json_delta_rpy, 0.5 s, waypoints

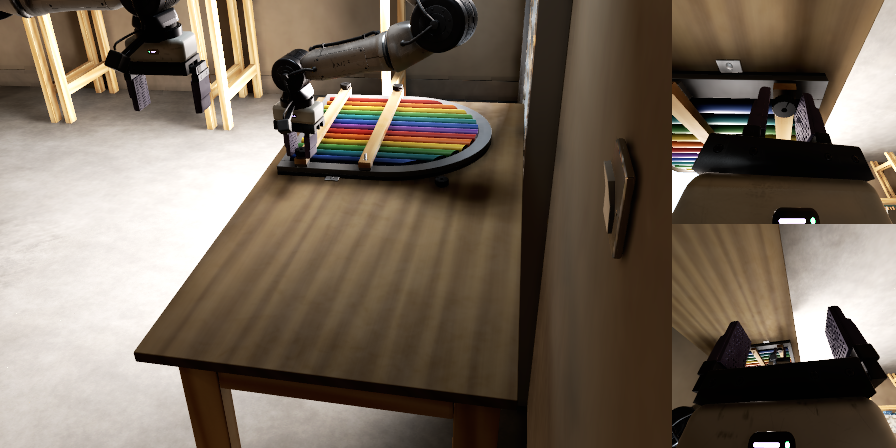R 443 74 298, 0 0 -100, 0 -100 0, 94. L 83 161 58, 0 0 -100, -16 -99 0, 33. Base. Camera 1387 594 669, -83 -23 -50, -24 97 -6

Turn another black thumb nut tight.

{"right": {"position": {"x": -0.3, "y": 0.0, "z": -0.2}}, "left": {"position": {"x": -0.5, "y": -0.1, "z": 0.0}, "rotation": {"roll": 0.0, "pitch": -0.4, "yaw": 63.0}}}
